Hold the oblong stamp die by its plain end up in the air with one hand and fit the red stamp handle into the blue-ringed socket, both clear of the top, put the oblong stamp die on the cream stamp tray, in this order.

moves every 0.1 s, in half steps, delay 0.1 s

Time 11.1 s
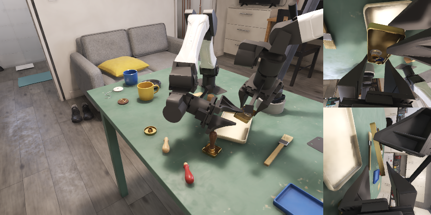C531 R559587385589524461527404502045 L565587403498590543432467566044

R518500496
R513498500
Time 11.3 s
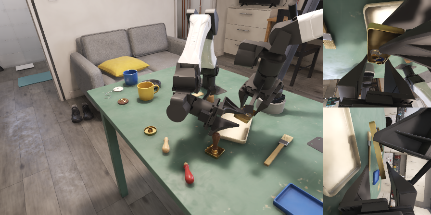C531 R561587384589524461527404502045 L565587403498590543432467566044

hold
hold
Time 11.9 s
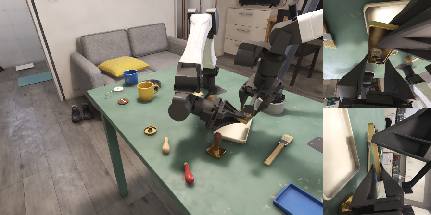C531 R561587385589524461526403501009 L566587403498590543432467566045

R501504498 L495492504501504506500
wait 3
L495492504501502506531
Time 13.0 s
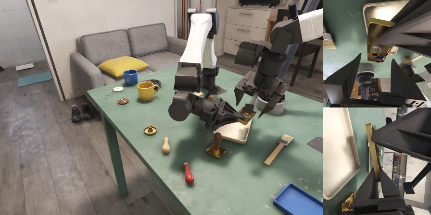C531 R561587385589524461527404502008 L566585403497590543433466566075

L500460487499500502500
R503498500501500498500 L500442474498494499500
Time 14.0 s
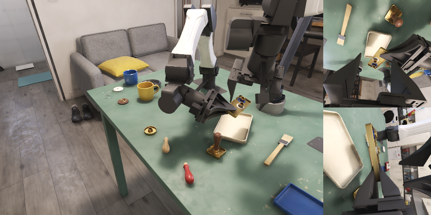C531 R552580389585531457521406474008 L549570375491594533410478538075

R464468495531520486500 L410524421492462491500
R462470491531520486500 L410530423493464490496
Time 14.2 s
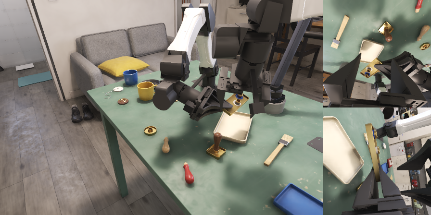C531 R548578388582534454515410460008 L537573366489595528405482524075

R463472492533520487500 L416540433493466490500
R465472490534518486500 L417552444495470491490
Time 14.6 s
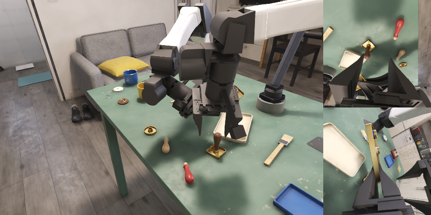C531 R540575387579540453504421439008 L520584355489597522401487507052

R468478493531518486500 L426576466496480492500
R473478492525516487500 L438564472496484495500
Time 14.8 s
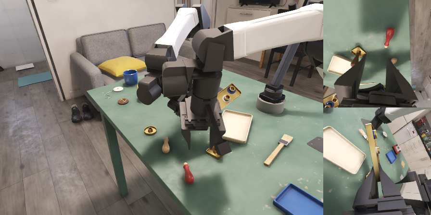C531 R537574386577543453498428431008 L513592352489597521401489501052

R482480494517512491500 L459548481498488496500
R488484496509508492500 L479528489
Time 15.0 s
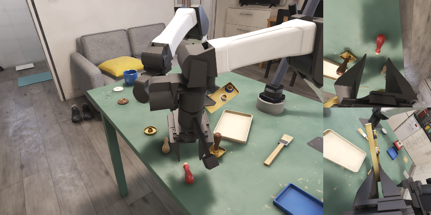C531 R536573386576544453495431428008 L510595351489597520401489498052

L490512493
hold
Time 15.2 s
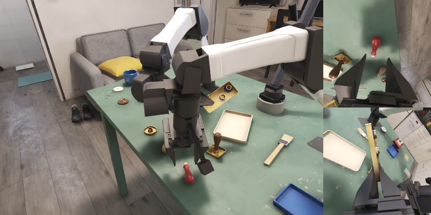C531 R535573385576544452494432427008 L508596350489597520401489497052

R501486498
hold
L504510498498498496500
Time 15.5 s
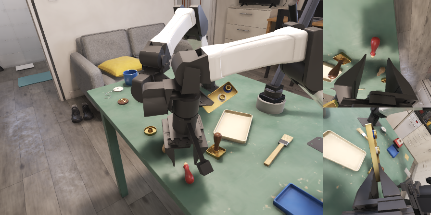C531 R535573385576544453494432427008 L508596350489597520401489497052

L508518499
L512528497
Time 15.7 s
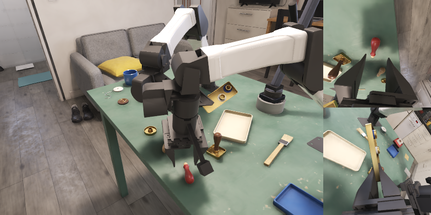C531 R535573385576544453494432427008 L509598350490598519401490497052

L514540498497500498500
L511538499
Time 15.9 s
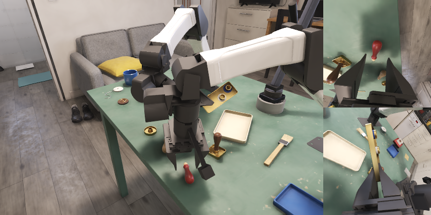C531 R535573385576544453494432427008 L510602350491598519400491497052

L504530498
L500520500
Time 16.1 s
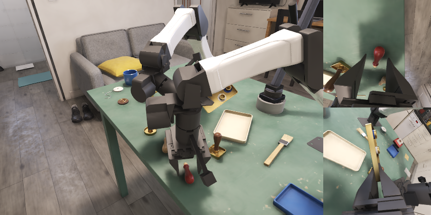C531 R535573385576544453494432427008 L511606350492598518400492497052

L498510503
L498508499
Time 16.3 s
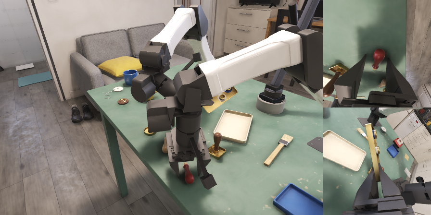C531 R535573385576544453494432427008 L511607350491598518400492496051

L498508499499500502460
L498508503499500502460
L500508500499500502460
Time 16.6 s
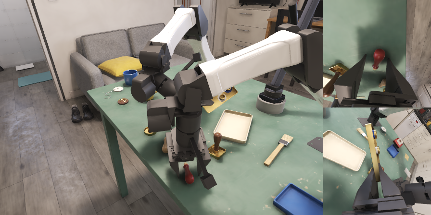C531 R535573385576544453494432427008 L510606350490598518401490497027

L506508499501500498473
L504510501500500497500
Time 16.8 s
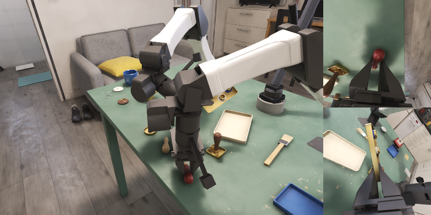C531 R535573385576544453494432427008 L510606350489598518401490497018

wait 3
L506500499
R502488497 L507486498
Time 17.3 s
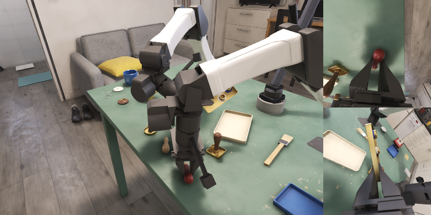C531 R535573385576544453494432427008 L510606350489598518401490496018

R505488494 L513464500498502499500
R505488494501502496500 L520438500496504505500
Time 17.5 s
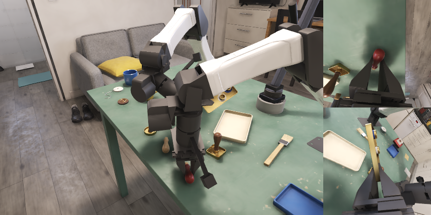C531 R535573385576544452494432427008 L512604350491598517400492497018

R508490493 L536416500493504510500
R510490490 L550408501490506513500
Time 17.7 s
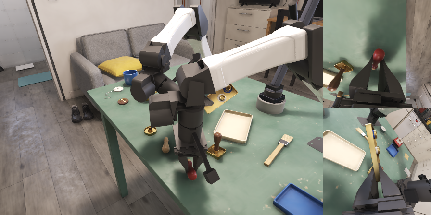C531 R535573384576545453494432427008 L515596350489598515401489498019

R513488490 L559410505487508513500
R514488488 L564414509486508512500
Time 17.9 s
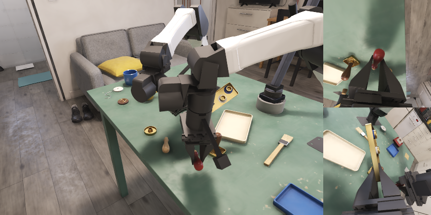C531 R536574383576545453494432427008 L521587350485598512401485501019

R514490488501500496500 L566420516482510514500
R513490490 L567422524479512517500
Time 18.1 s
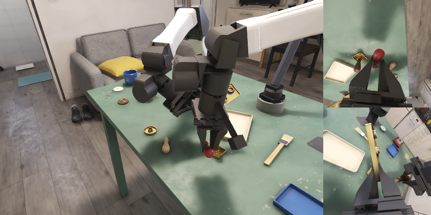C531 R537574382576545453494433426008 L527579352481598507402481505018

R513490490 L567424534477514520500
R514490488 L562422538476514525500
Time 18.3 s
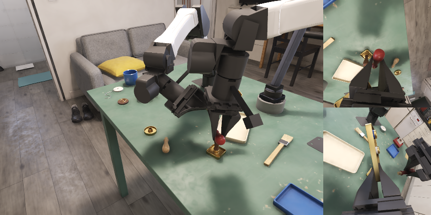C531 R538574382576545453495433426008 L533573354477597502403477510018

R516490489 L562424540476514525500
R515490491501500496500 L560426541476514525500
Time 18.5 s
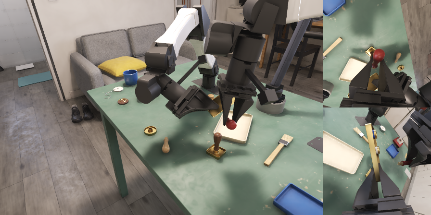C531 R539574381576545453494433426008 L539565359470595495406471517018

R512488491 L554432541476516525500
R510486493 L548440542475516523500
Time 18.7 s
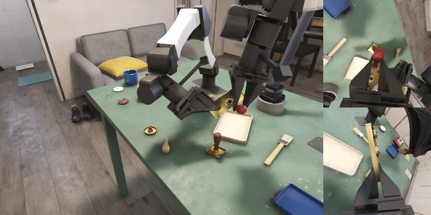C531 R540575380576546454495434425008 L546556365460591487411464527018

R509486492 L530456546475514523500
R508488493 L511474544477512523500
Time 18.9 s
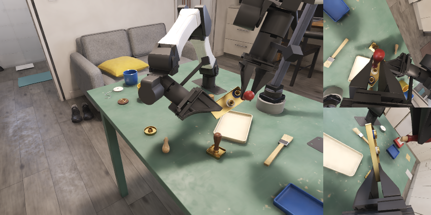C531 R541575379576546454495434425008 L549552368454587483414461533018

R506486495498500496500 L500488536482510517500
L496494525489508511500
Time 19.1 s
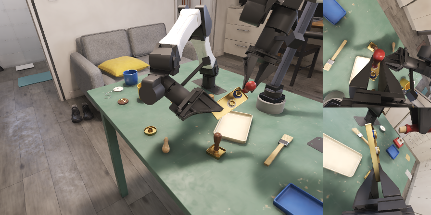C531 R541575379576546454495433426008 L550551373447582478419458540018

L496496515494504508500
hold
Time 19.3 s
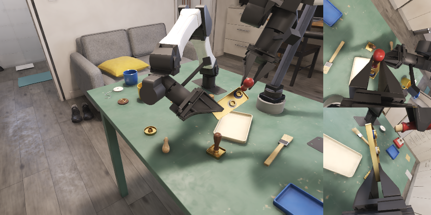C531 R541575379576546454495433426008 L549550375444580477420457542018

hold
hold
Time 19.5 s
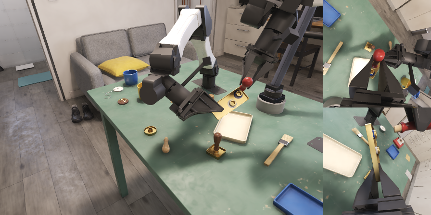C531 R541575379576546454495433426008 L549550375444580477420457543018

L500504503503498502500
L502512507506498505500
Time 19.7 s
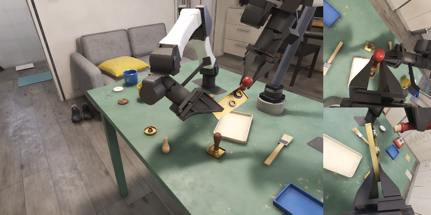C531 R541575379576546454495433426008 L549551375444580477420456541018

L504518511509496505500
L505522514509496505500
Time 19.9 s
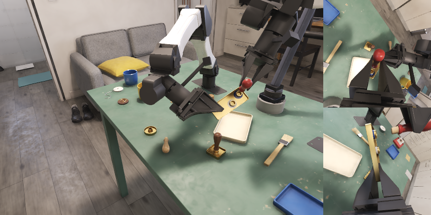C531 R541575379576546454495433426008 L550553376443579478421454540018

L502516514
L503512510
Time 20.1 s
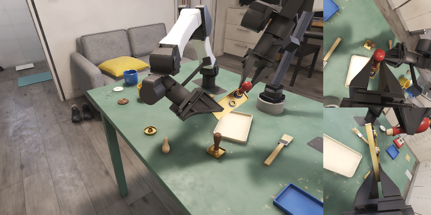C531 R541575379576546454495433426008 L550555378442579480421452538018

L501504506
hold
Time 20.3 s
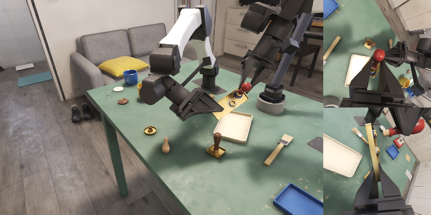C531 R541575379576546454495433426008 L550555378442579480421452538018

hold
L502504504
L502506507
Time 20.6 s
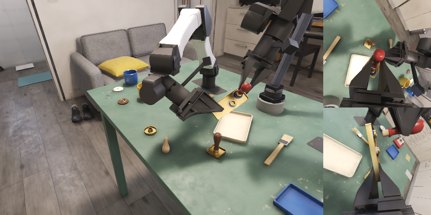C531 R541575379576546454495433426008 L550555378442579480421452538018

L501508508
L500510510
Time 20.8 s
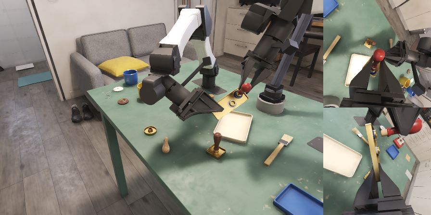C531 R541575379576546454495433426008 L550556379442579480421452538018

L500510510
L501508508
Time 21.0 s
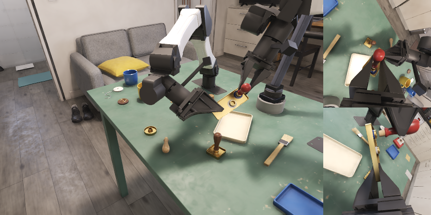C531 R541575379576546454495433426008 L550557380442579480421452538018

hold
hold
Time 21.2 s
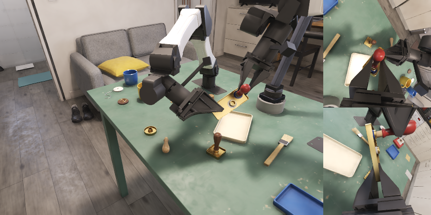C531 R541575379576546454495433425008 L550557381442579480421452538018

R504486498498500496500
hold
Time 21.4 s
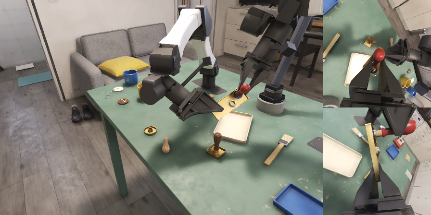C531 R541575379576546454495433426008 L550557381442579480421452538018

L500504503
R504482498498500493500 L499510512500502497500
R505476496496502492500 L499518522500506493500
R508464493497502488500 L501524528505508491500
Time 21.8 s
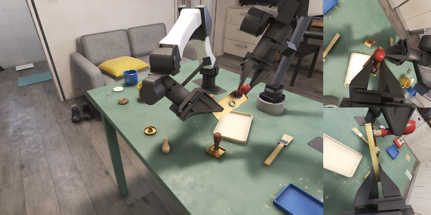C531 R541575379576546453495433426008 L550558381443579480421453538018

R505452491497504485500 L504528538510508490500
R503438490495508484500 L506534548515508484500
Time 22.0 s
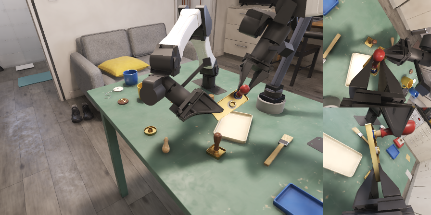C531 R541575379576546453495434425008 L550558382443580480420453539018

R503424487492512484500 L509542557518508476500
R503412487489514484500 L510548569524508473500
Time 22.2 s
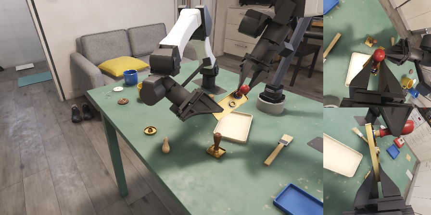C531 R541575379575546452493434426008 L550558382445581479419455538018

R501402486488516486500 L511556581529508469500
R497396485487518487500 L511562591534508466500
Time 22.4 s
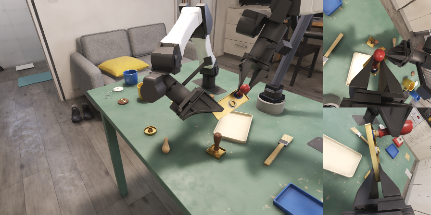C531 R541574379573547450493433426009 L551558382448583477417458536018

R498390483484516485500 L511564597538510466500
R504390478482506468500 L514564599541520476500
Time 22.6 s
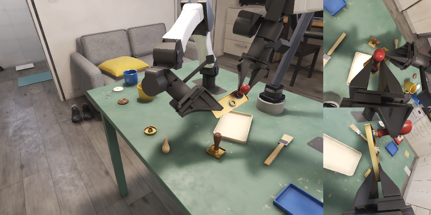C531 R540573379567552447493434425009 L550559383454585476413463533018

R511392476482494451500 L517566599540532488500
R514390473482488438500 L520568596539540495500
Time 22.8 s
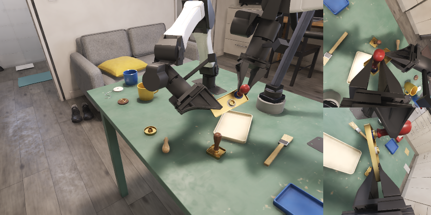C531 R541574379571551451493435424009 L550559384450584478416459536018

R513384470481490430500 L522568590535546497500
R513378467483494424500 L524570584532550494500
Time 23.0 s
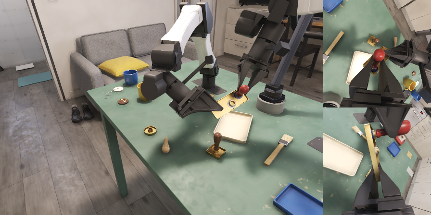C531 R542575379578544456493436424009 L550559384441579484423451541018

R510374465487498425500 L526574581529548489500
R504370472487508445500 L525574582525534474500
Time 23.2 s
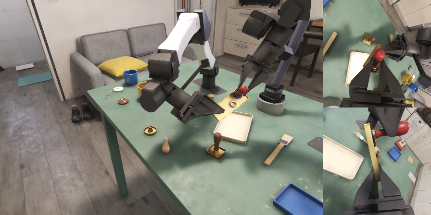C531 R543576378583539460493436423009 L550559384435575488429446544018

R496368482488522466500 L525574585524518455500
R497366488487528480500 L523568588526508447500
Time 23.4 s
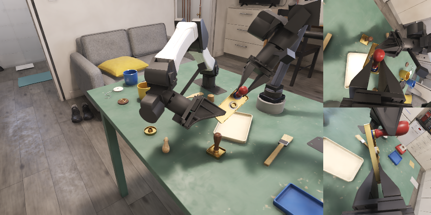C531 R542576377583538460493435424009 L550560384435575487429446545018

R497368490485528486500 L521562594531504446500
R498372493485528491500 L520562599535502448500
